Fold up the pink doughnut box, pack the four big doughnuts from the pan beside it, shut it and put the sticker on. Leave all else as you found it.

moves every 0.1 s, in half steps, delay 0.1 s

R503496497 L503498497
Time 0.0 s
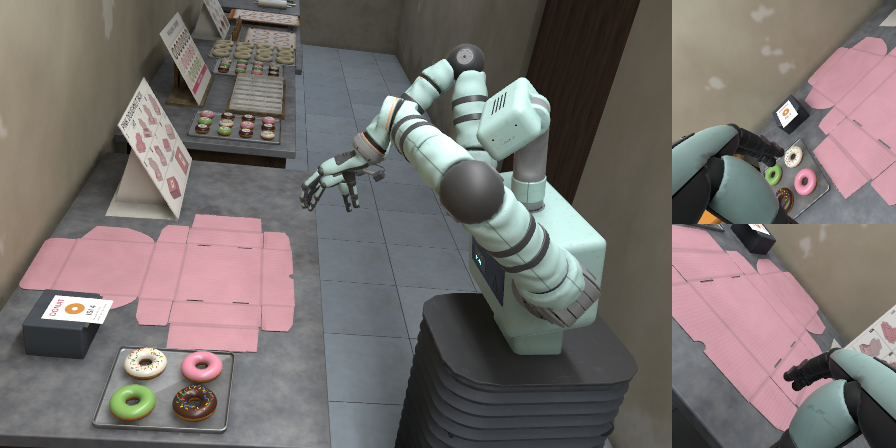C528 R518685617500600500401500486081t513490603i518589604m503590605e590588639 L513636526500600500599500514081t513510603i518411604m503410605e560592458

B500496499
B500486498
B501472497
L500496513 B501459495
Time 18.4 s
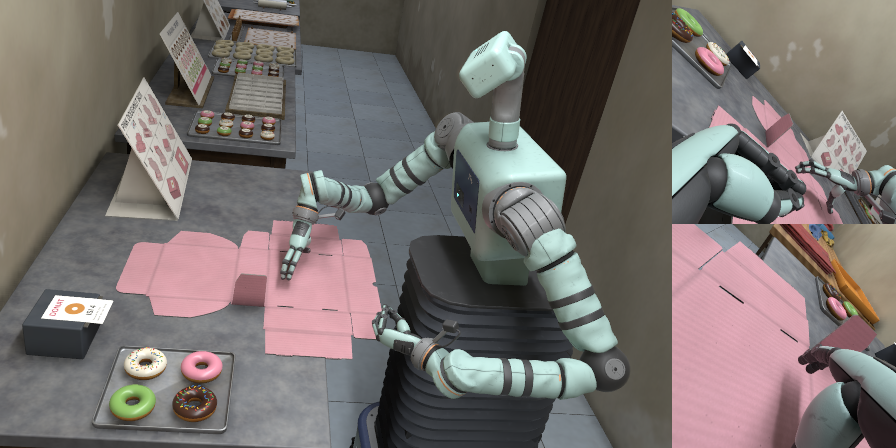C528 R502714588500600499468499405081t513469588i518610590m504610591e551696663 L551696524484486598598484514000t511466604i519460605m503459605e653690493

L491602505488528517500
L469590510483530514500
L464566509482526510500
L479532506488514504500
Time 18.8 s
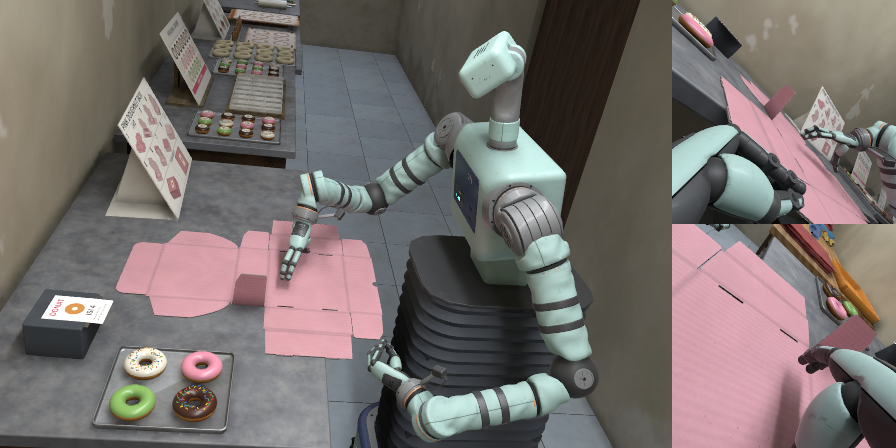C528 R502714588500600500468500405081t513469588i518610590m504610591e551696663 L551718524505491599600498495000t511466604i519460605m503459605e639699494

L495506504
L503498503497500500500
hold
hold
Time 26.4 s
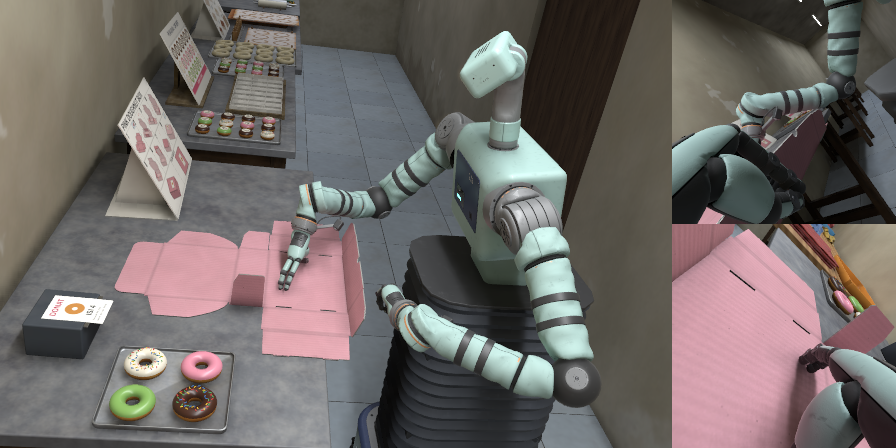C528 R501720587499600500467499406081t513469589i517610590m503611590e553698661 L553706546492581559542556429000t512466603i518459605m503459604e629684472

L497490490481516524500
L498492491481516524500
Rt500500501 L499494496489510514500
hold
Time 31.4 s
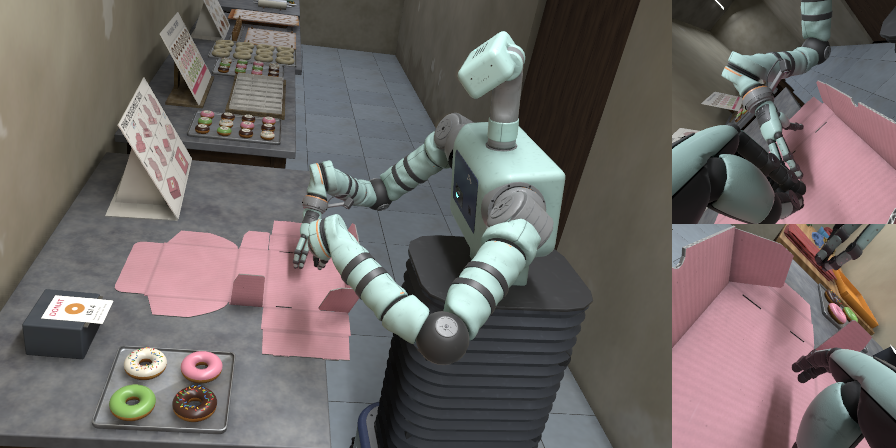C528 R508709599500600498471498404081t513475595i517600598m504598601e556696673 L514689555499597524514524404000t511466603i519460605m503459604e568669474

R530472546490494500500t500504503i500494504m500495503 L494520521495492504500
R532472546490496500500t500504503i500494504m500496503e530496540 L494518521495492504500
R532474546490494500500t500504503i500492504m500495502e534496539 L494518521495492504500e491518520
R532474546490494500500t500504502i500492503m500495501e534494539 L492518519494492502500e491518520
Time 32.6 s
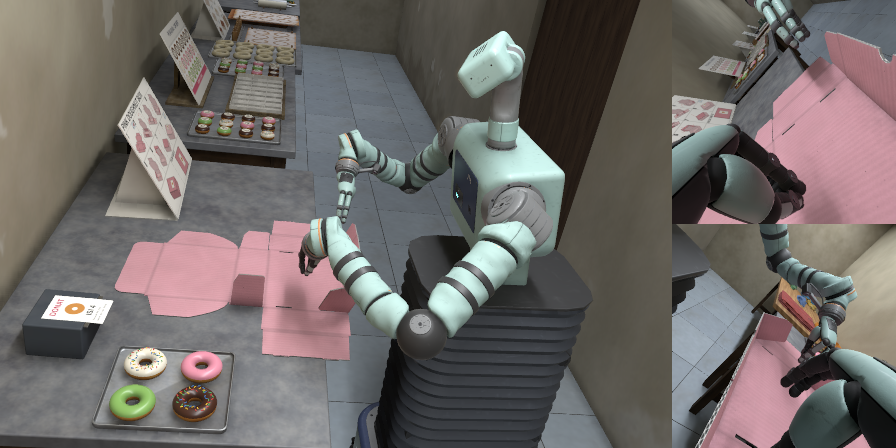C528 R530694627499596472485472405076t513491604i517580605m504579605e583693699 L507703568493599512529514405000t511466603i519460605m503459604e561677486

R549496532483492504500i500495500m500495500 L489514522495492497500
R549508525484494505500t500505500i500495500m500495500 L491516520495492497500
R547524513485498507500t500504500i500495500m500495500 L492516522495492497500
R544536500487502506500t500504500i500495500m500495500e583530456 L492514522495494497500
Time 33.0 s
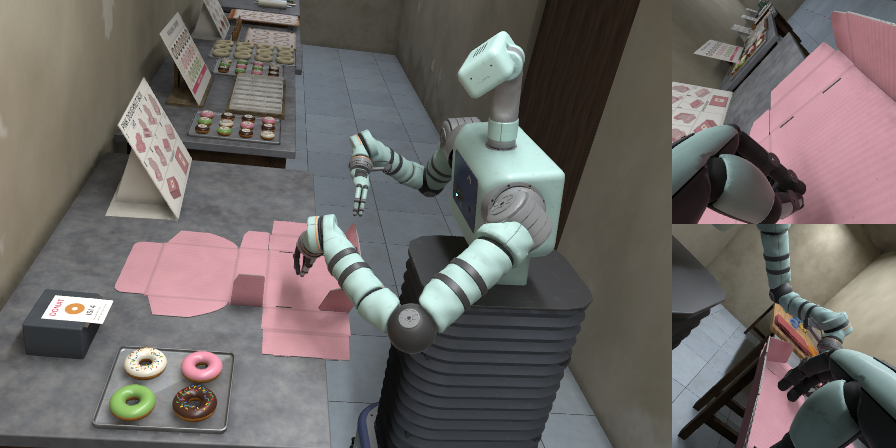C528 R540693634497592460491460409063t513498605i518574605m504573605e599695700 L505707573494600507535509407000t511466603i519460605m503459604e557678491

R536542491489504506500t500504500i500495500m500495500 L491516520493494495500
R529548484492506506500t500504500i500495500m500495500 L490516519493494495500
R522550479494510508500i500495500m500495500 L492518519493494495500t501497499
R515536483497508505500t500504500i500495500m500495500 L494512515
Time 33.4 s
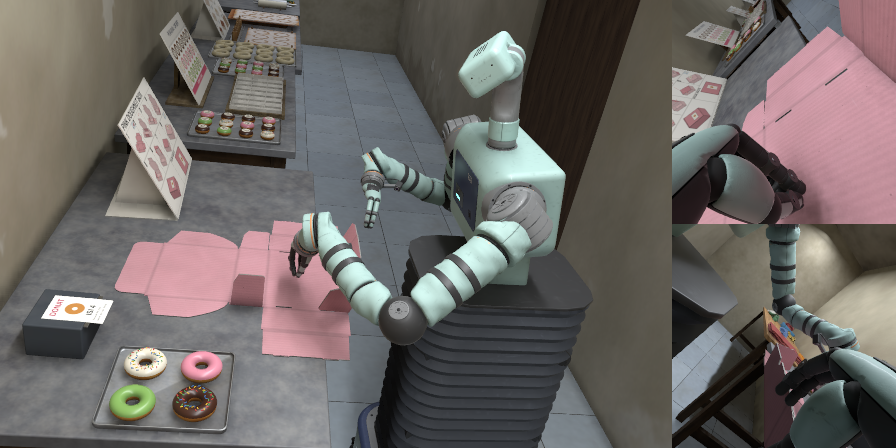C528 R547703632491587452491451413052t513503605i518568605m504567605e617701689 L503711578498600502540503408000t511466603i519459605m503459604e553678497

R506514492t500504500i500495500m500495500 L498502507499498498500
R503502497t500504500i500495500m500495500
Rt500504500i500495500m500495500
Rt500504500i500495500m500495500
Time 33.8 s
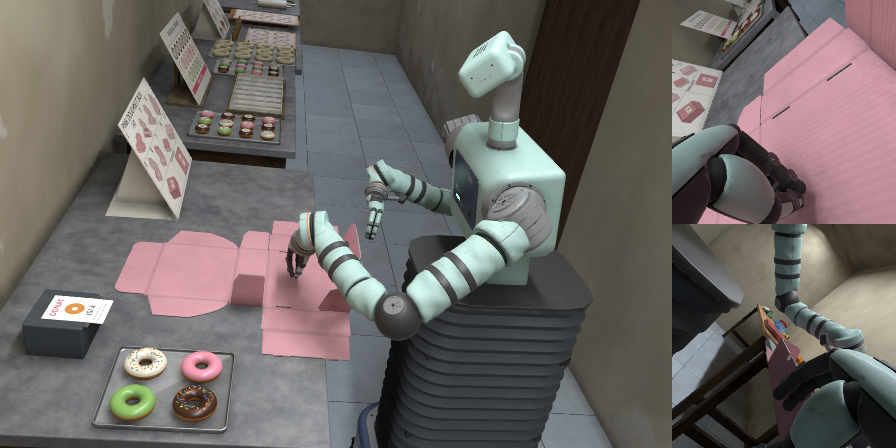C528 R549708630487586451489449414042t513507605i518562605m504561605e623703682 L502713580500600500542500409000t512466603i519459605m503459604e552679500

Rt500505500i500495500m500495500
Rt500505500i500495500m500495500
R502496499t500506500i500495500m500495500 L505498496
Rt500506500i500495500m500495500
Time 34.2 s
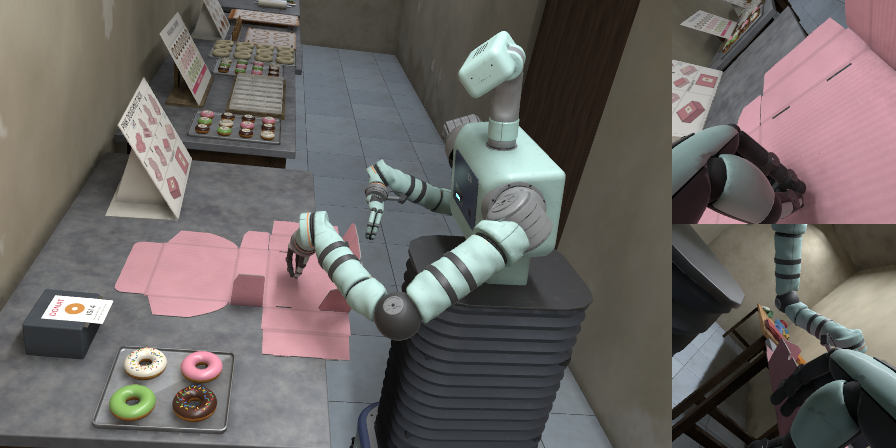C528 R549708630487586451489450414031t513512605i518556605m504555605e623703683 L502713580500600500542500409000t512466603i519459605m503459604e552679500

Rt500506500i500495500m500495500
Rt500506500i500494500m500495500 L502496499t501497499
Rt500506500i500494500m500495500
Rt500507500i500494500m500495500 Li500501499
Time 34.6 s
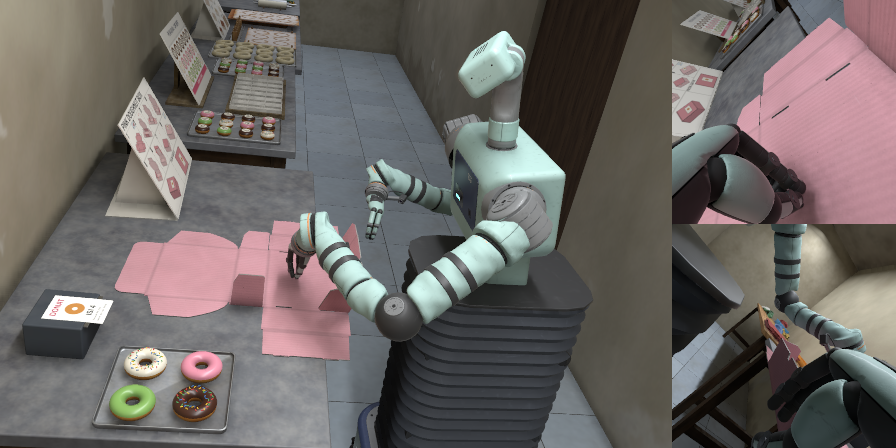C528 R549708630487586451489450414018t513519605i518550606m504549605e623703683 L502713580500600500542500409000t512466603i519459605m503459604e552679499

Rt500507500i500494500m500495500 Lt501498500i500498500
Rt500507500m500496500 Lt500508503i502482504m500494502
Rt500506500 Lt499534502i503459502m499466503
Rt500506500 Lt499555493i502438490m500444494
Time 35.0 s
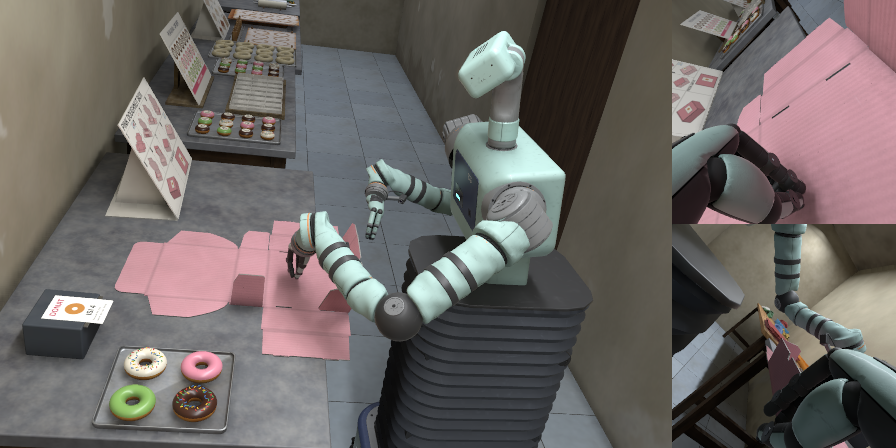C528 R549708630487586451489450414004t513527605i518544606m504543605e623703683 L502713580500600500542500409000t512467604i519457606m503458605e552679499

Rt500507500 Lt501556484i499447483m500443487
Rt500507500i500499500 Lt500536485m501460483
Rt500504498i499497499m500498499 Lt501519488i497486490
Rt500504498 Li498493493
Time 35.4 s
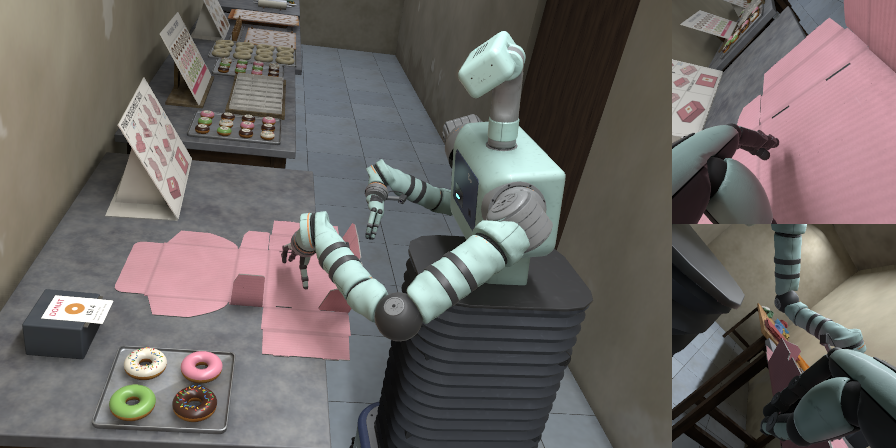C528 R549708630487586451489450414000t513533605i518543606m504542605e623703683 L502713580500600500542500409081t512523596i520397597m503397597e552679499

Ri500497499m500499500 Lt501504496i499495495
Rt500505499i500497499m500499500 Lt501501498i500496495
Ri500497499 Lt502500499i500500498
hold
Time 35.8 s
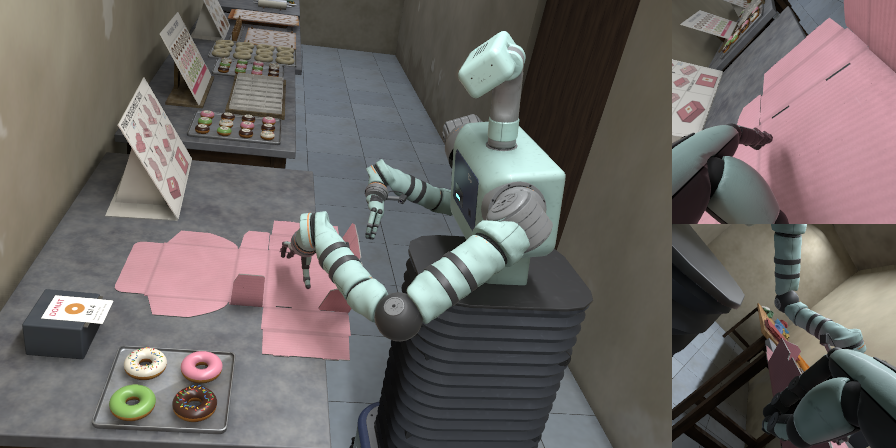C528 R549708630487586451489450414000t512534605i518542605m504541605e623703683 L502713580500600500542500409081t513531590i518392594m503389591e552679499

Rt501504499i500498499 Lt499500499
R499506498t501503499 L503512500t499500499i500497496
R493518501e496510483 L503538500i500497497
R488524502e495512481 L502548499497500500500
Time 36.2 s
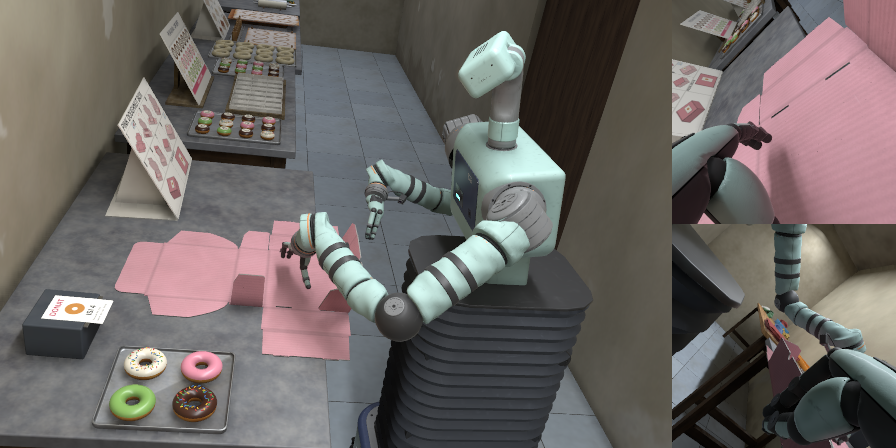C528 R549709630487586451489450414000t512534605i518541605m504541605e623703682 L502714580500600500542500409081t513531589i518392592m503389591e552679499

R487524503 L503542497490500498500
R479512506t501504499 L502524499490500498500
R469492512 L503520500
R454482517504500499500t500503499i500501500 L501518502493500495500
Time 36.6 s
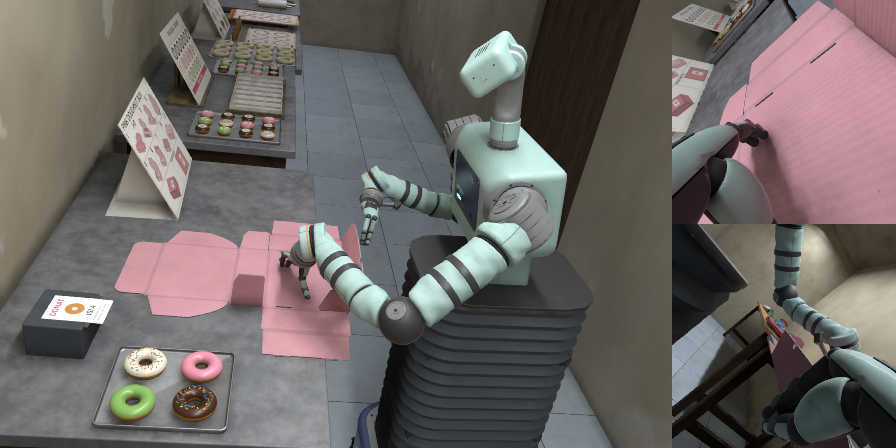C528 R545714631487586451489449414000t512533605i518540605m504541605e620705680 L502721579500600498542498409081t513531588i518388588m503386587e554682501

R446482516510498497500 Li501503502m501504505
R442484508513496497500 Lt500500501m501505506
R440486500515498496500e418494520 Li501503503
R442486486513498494500t501504499e415496510 Li500503503m500506507
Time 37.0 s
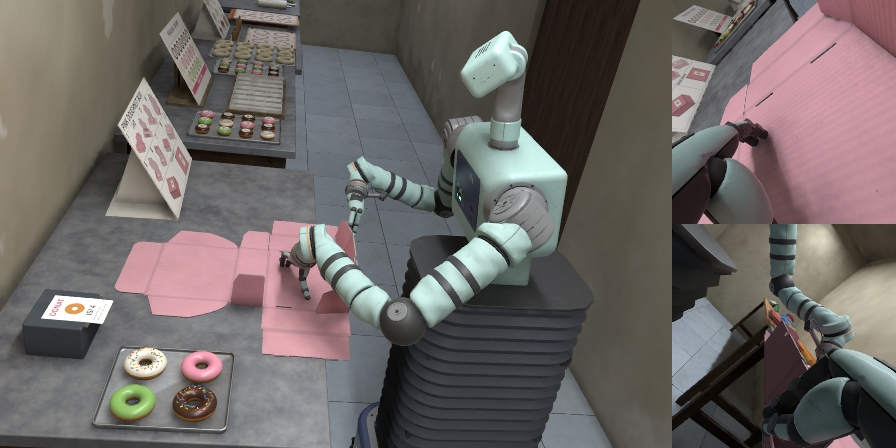C528 R534711634490589456490455411000t512533605i518540605m504541605e605703687 L502721580500600499542499409081t513532588i518389588m503386587e554682501

R443488474513496494500e413492504 Lm500507508
R448490462515496496500e418492495 Lt499499501i500504503m501508508
R456490453515498496500e423492485 Lm501509508
R469494443512498496500e434498476
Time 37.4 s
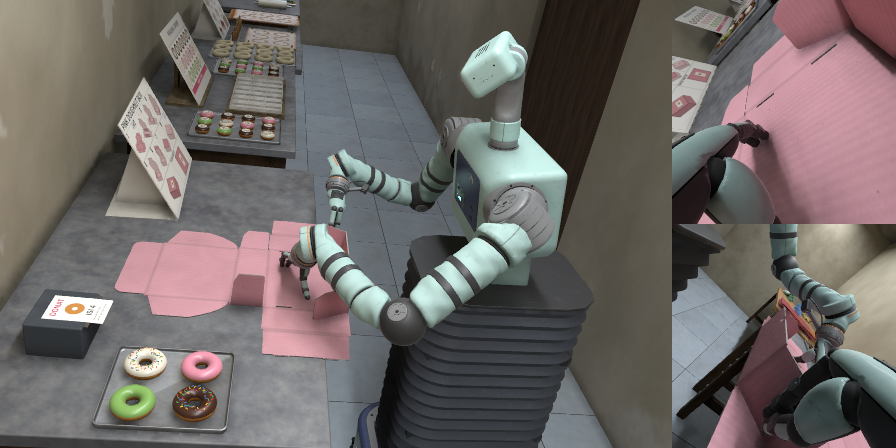C528 R522709628495594466491466406000t512533605i518540605m504540605e587702688 L502721580499600500542500409081t513532589i518389589m503386589e554682501

R481498436509496495500e446502469 Lt500499500m501510507
R494504435507494496500e461506465
R506506438504494499500 Li501503502m501511508
R518504444503496497500 Lm500511508
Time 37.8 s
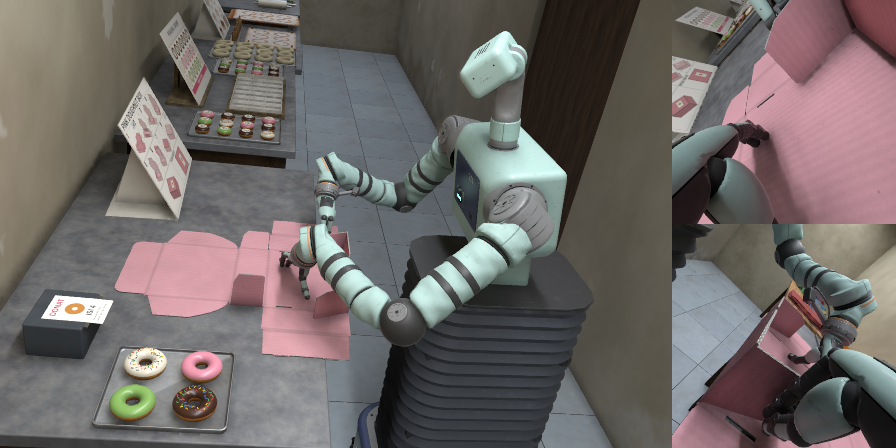C528 R518709615500597474493474404000t512533605i518540605m504540605e574702682 L502721580499600500542500409081t513531588i518390590m504387589e554683501

R526506450503494497500 Lm500512508
R533508455503494497500 Li500503502
R541508461503494497500e509512480 Lt500499502m501513509
R523488474502496496500e491502486
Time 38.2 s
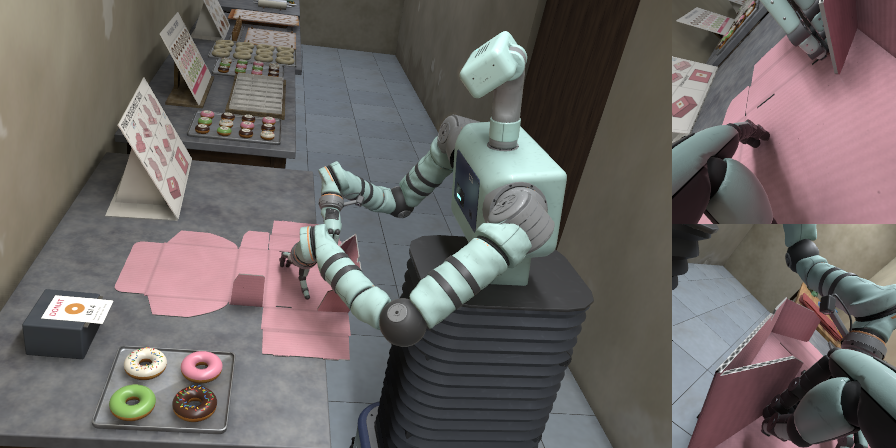C528 R523711603503597477497477403000t512533605i518540605m504541605e572704677 L502721580499600500542501409081t513531588i518390590m503387589e554683501

R488456492500498497500e459482500 Lm501514509
R471438508t500503498e445468514
R474432522e451464525 Li500502501m501515508
R481430531t500504499e456460531 Lm501516509
